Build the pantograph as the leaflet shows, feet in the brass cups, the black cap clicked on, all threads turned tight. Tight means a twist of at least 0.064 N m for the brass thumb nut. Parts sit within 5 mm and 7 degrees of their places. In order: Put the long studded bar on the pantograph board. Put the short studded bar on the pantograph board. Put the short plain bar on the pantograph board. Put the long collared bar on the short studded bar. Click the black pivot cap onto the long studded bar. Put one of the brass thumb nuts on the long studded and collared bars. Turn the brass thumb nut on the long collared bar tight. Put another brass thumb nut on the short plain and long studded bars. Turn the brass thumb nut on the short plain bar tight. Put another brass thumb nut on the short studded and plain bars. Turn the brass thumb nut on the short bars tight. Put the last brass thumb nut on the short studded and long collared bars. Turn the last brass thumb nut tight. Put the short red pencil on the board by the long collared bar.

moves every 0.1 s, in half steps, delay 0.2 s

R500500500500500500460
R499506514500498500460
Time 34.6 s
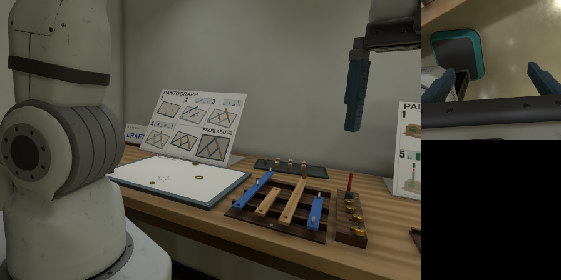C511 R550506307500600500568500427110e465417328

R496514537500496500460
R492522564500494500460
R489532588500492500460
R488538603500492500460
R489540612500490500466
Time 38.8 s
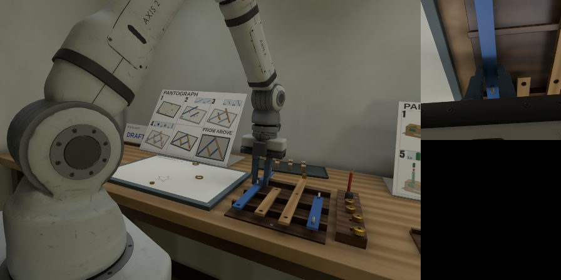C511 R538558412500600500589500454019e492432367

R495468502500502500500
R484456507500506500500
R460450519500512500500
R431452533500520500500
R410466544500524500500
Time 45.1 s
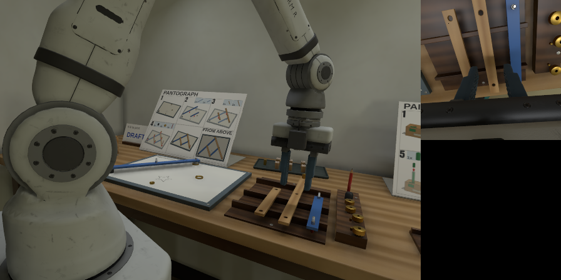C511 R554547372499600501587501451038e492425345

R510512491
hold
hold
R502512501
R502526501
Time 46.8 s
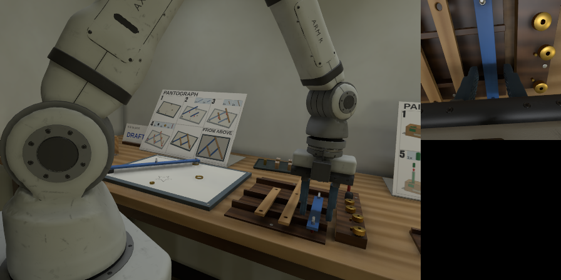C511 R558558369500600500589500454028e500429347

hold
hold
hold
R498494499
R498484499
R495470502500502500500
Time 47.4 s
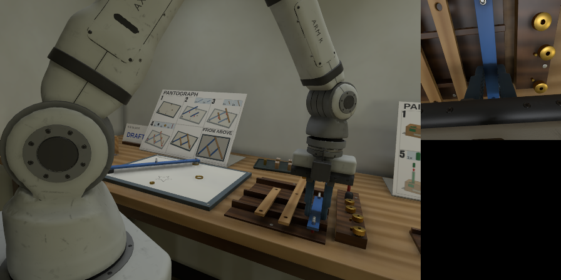C511 R558557369500600500589500454019e500429347

R486456509500504500500
R463450522500510500500
R433452538500516500500
R412466549500520500500
R401484556499520502500
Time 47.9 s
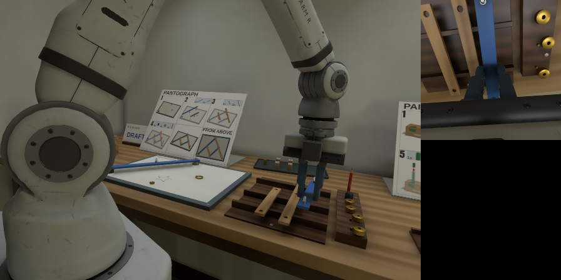C511 R547545375501600500584499446019e488424346

R396496558501520503500
R395500560502520501500
R395500560502520501500
R395502560501520503500
R395502560501520503500
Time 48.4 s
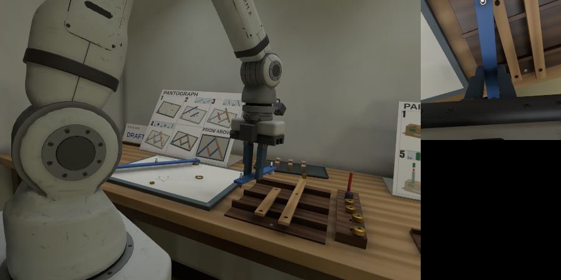C511 R522544390501600500573499432019e472420346

R393500559502520501500
R395500560502522501500
R395502560501522503500
R399514559501520503500
R406532553501520503500
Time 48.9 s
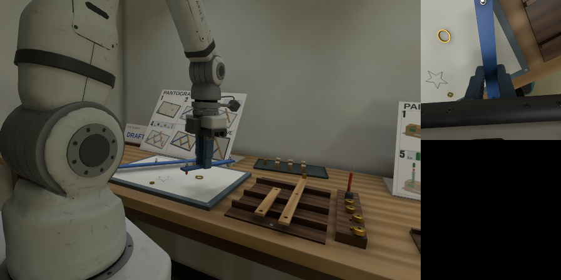C511 R493544405501600500558499419019e464419348

R426542542499518502500
R452542529500512500500
R474530516502506501500
R489514506
hold
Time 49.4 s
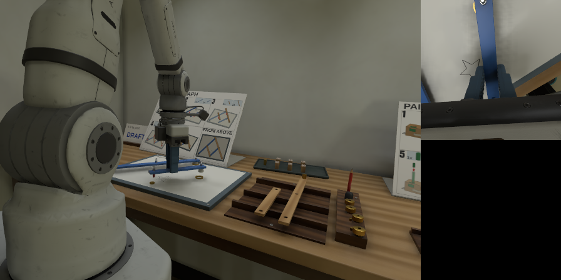C511 R476554415500600500547500412019e462421360

hold
hold
R502504501500502500500
R502510501
R501512503
R500510500
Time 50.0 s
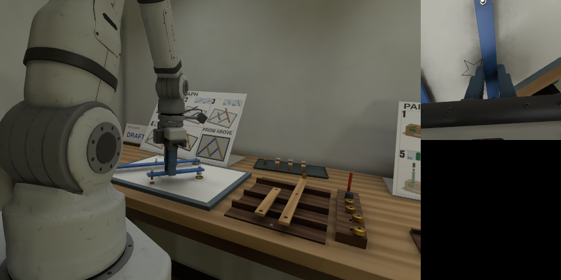C511 R476555415500600500546500411019e462422361

R500508500
R500508500
hold
R500502500
hold
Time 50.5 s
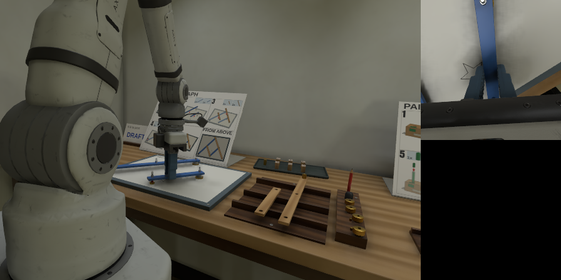C511 R476557416500600500546500411019e463423363

hold
R500500500
hold
hold
hold
R500500500500500500519
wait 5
R500496500
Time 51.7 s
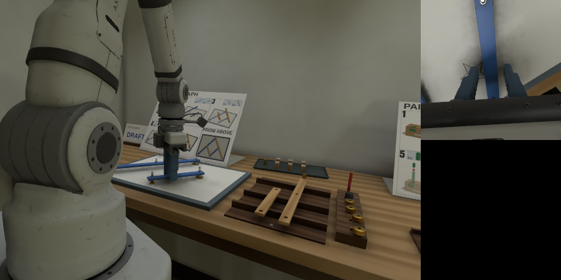C511 R476557416500600500546500411038e463423363

R500488500
R503474497500498500500
R512460492500494500500
R531454482500488500500
R559456465500480500500
R584466451500474500500
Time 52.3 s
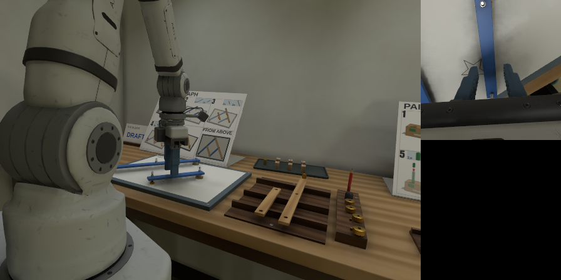C511 R478550414500600500549500413038e462420355

R598482442500472500500
R603496439498472499500
R603500439498472499500
R603500439498472499500
R604502438499472497500
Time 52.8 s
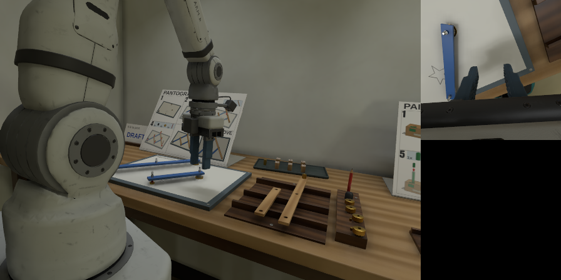C511 R505544399499600501571501429038e467419346

R603506439499472497500
R598512442499472497500
R584522449498476499500
R561528466498482499500
R535528482499488497500
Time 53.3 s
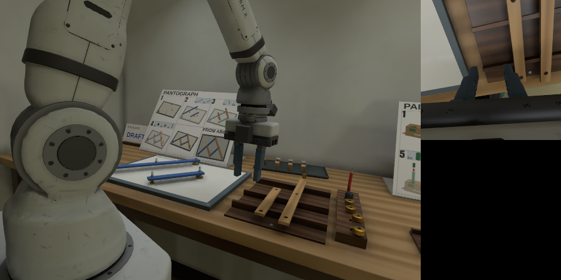C511 R531547383499600501586501449038e478421346

R514516492
hold
R500500500
hold
R500504500
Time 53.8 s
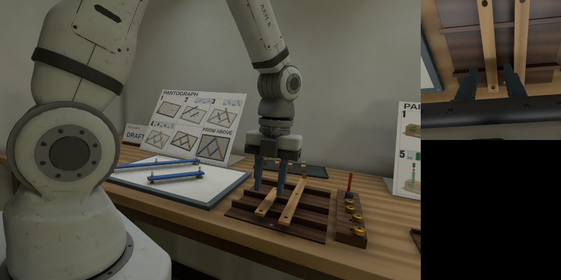C511 R536550381500600500589500454038e483422348

R500516500
R500528500
R500530500
R500524500
R500516500
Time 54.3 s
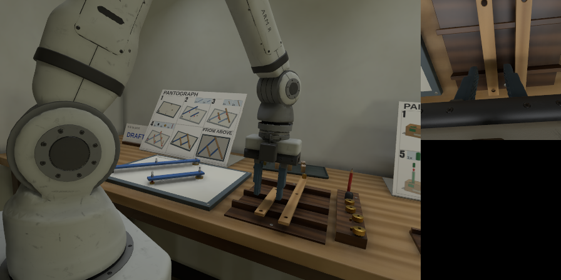C511 R536554381500600500589500454038e486424350

R500510500
hold
hold
R500498500500500500462
hold
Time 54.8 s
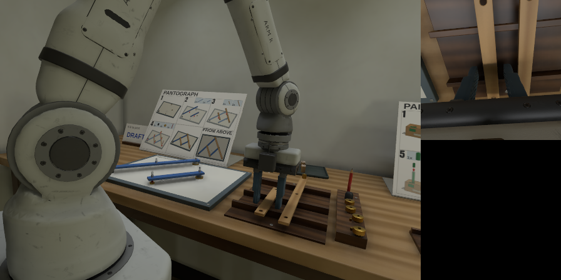C511 R536558381500600500589500454038e488425351

R500500500
hold
hold
hold
hold
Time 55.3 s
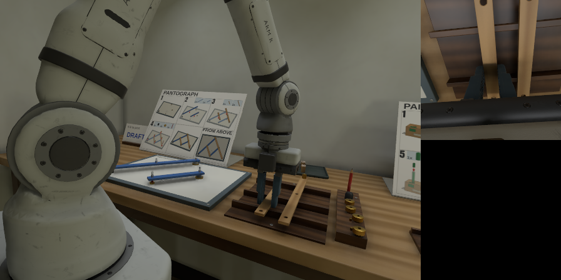C511 R536558381500600500589500454019e488425351

R500490500
R498480499
R491466505500496500500
R480454512500492500500
R454450525500486500500
R426454542500478500500
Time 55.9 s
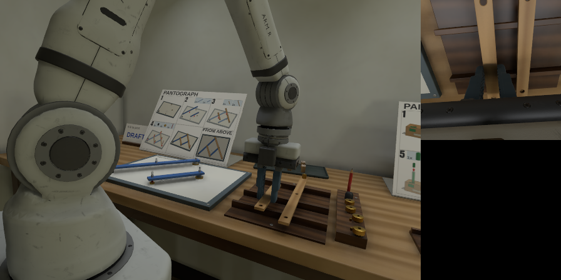C511 R534552382500600500590500455019e482422348

R406470553500476500500
R398490559501476503500
R395500560501476503500
R395500560501476503500
R393500559501476503500
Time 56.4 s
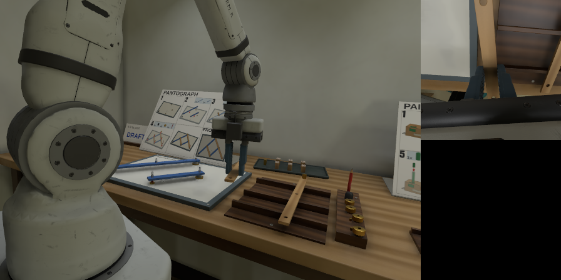C511 R509544396501600500597499476019e468419346

R394500562501476503500
R394502562502476501500
R394502562502478501500
R398506559501478503500
R403514555499478502500
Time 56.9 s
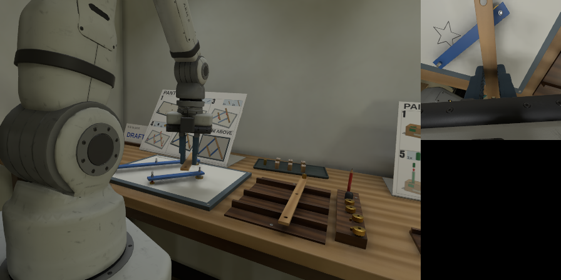C511 R480544412501600500600499498019e461419350

R425522544499480502500
R450528528501486503500
R477520515
hold
R499500502500498500500
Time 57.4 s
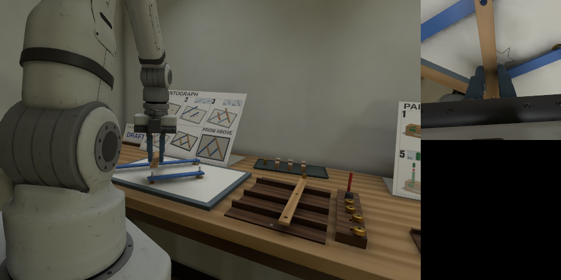C511 R463549421500600500599500513019e457421360

R500500500
R500502500500500500500
R500504500500502500500
R500506500
R500512500
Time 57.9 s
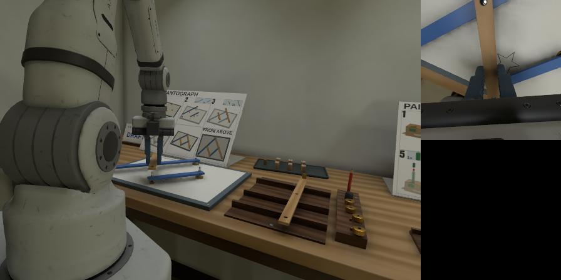C511 R463550422500600500599500513019e457421360

R500518500
R502520501
R500518500
R500514500
R500512500
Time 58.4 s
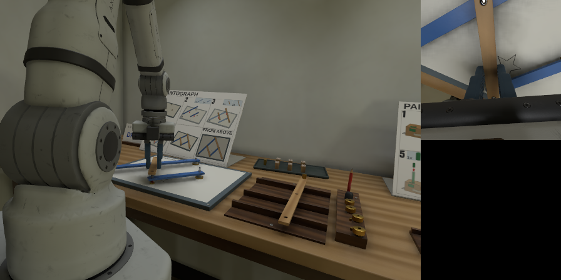C511 R463554422500600500599500513019e458423364

hold
R500502500
hold
hold
R500500500
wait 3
R500500500500500500519
hold
hold
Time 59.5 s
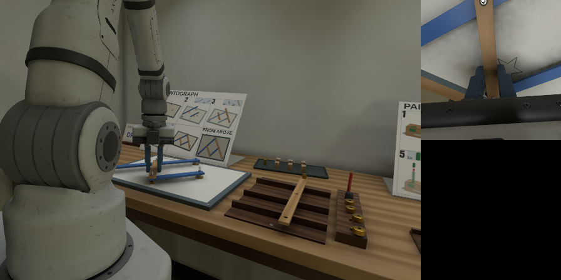C511 R463555422500600500599500513019e458423365

hold
hold
hold
R500498500
R500488500
R503478499500502500500
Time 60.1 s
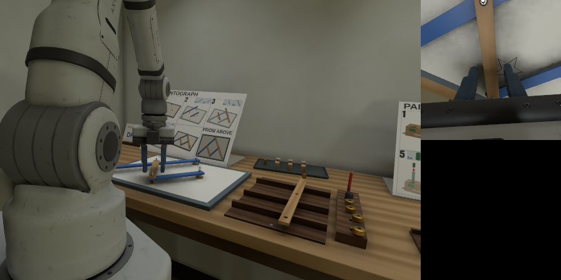C511 R463555422500600500599500513038e458423365

R514464497500504500500
R533454493500508500500
R566458485500514500500
R599472478500520500500
R615486474500522500500
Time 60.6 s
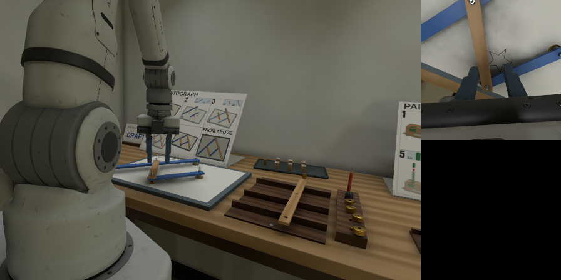C511 R471546420500600500600500507038e459420357

R619496471500520500500
R619500471498520499500
R621502472499520497500
R622502473499520497500
R622500473499520497500
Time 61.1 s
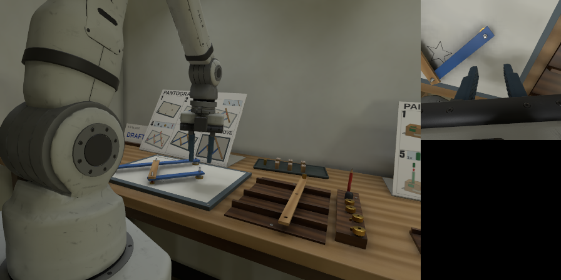C511 R506544412499600500599501485038e469421355

R622500475499520497500
R620502474501520498500
R621502472501520498500
R621504472498520499500
R615510474498520499500
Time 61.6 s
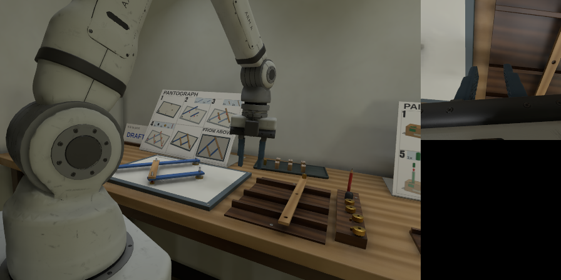C511 R535544406500600501595501469038e484425357

R604520476499520497500
R578526483499516497500
R547528490501510498500
R520518497
hold
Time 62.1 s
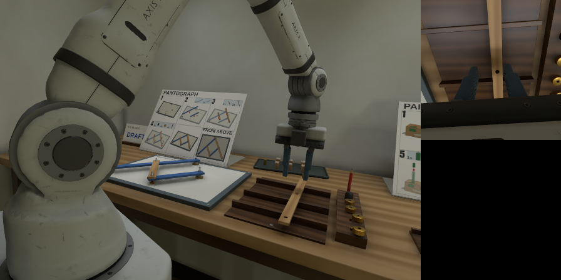C511 R559549401500600500589500454038e499432360

R500500500
hold
R500504500
R500514500
R500526500
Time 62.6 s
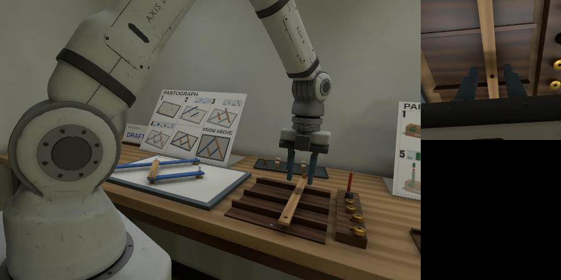C511 R560551401500600501589500454038e500433360

R500530500
R500526500
R500518500
R500512500
hold
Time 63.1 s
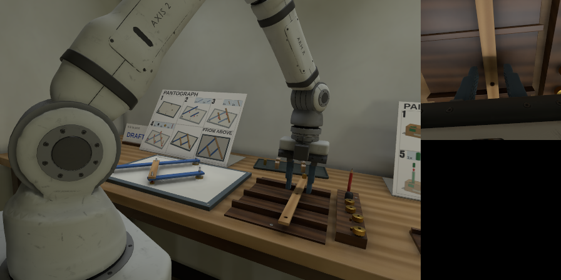C511 R560557401500600500589500454038e503435362

hold
R500498500500500500462
hold
hold
hold
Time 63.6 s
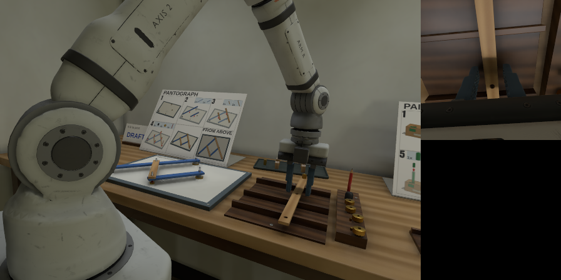C511 R560558401500600500589500454027e503435362

hold
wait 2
R498492499
R498482499
R496470500500510500500
R488462504500524500500
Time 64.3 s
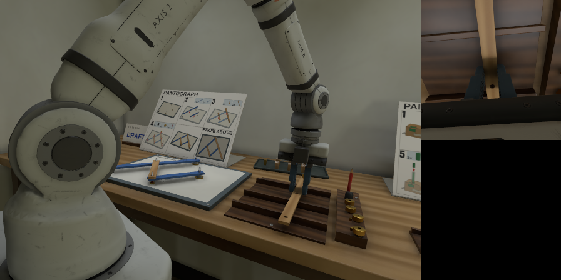C511 R560556400500600500589500454019e502435362

R475458509500542500500
R459458512499560502500
R448466516499572502500
R439478519500576500500
R434490521500576500500
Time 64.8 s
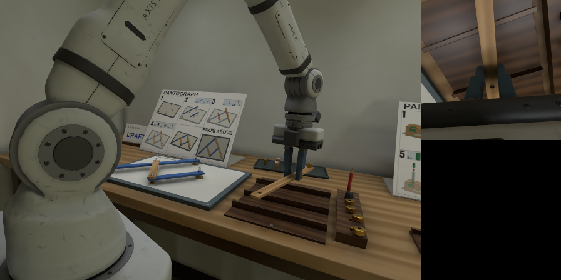C511 R553546403500600500566500424019e493429359

R429496522500576500500
R427498521500576500500
R425500520499576502500
R427500521499576502500
R428500524500576500500
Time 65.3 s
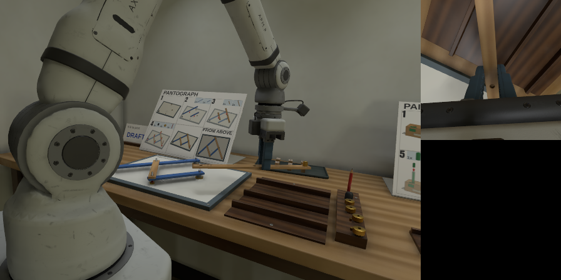C511 R534544408501600500499500400019e483425359

R427498523500576500500
R425500520502576501500
R427500521502576501500
R429502522500576500500
R434508521500574500500
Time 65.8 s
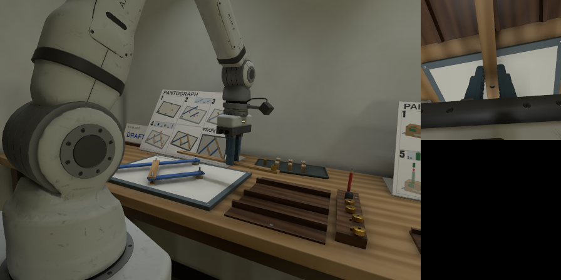C511 R514544414500600500434500425019e474423358

R439516519500572500500
R451520515502560501500
R466520510502544501500
R483514504500526500500
R495506502500510500500
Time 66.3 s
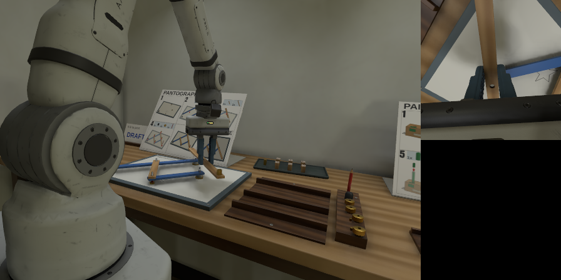C511 R498548419500600500402500479019e469423361

hold
hold
R501502498
R501506498
R500514500
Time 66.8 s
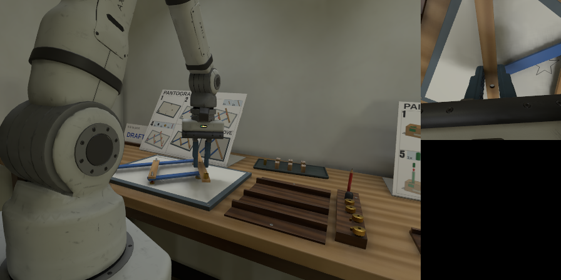C511 R497550420500600500401500486019e470423362

R500518500
R500518500
R500516500
R500514500
R500510500
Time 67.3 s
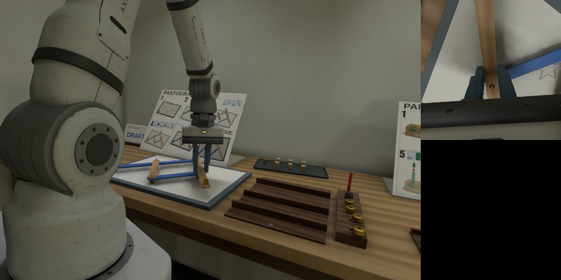C511 R497554420500600500401500486019e471424365

R500504500
hold
hold
R500502500500502500517
hold
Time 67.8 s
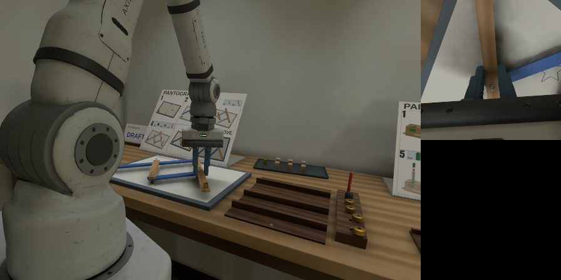C511 R497555420500600500401500486019e472425366

hold
hold
R498502499
hold
R500496500
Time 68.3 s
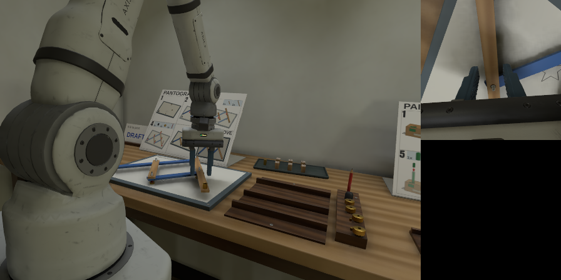C511 R497555420500600500401500487036e472425366

R500484500
R500466500
R500448500
R514436497500498500500
R539432489500496500500
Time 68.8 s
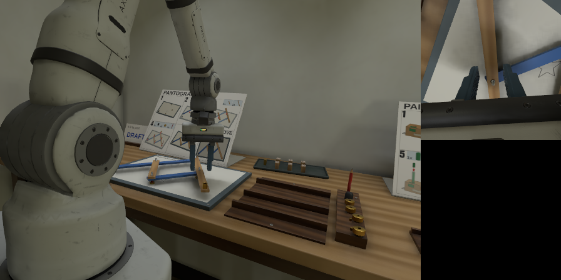C511 R497548420500600500401500487036e469423361

R570448480500492500500
R599476472500488500500
R618496469499488502500
R622502468500488500500
R620502468499488497500
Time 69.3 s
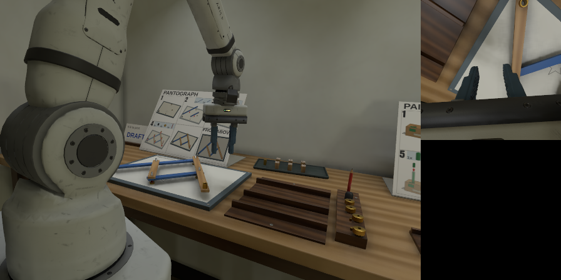C511 R521538413499600501402499478036e474422355

R621502466498488499500
R623502466498486499500
R623502466501486498500
R620500468501488498500
R620500468498488499500
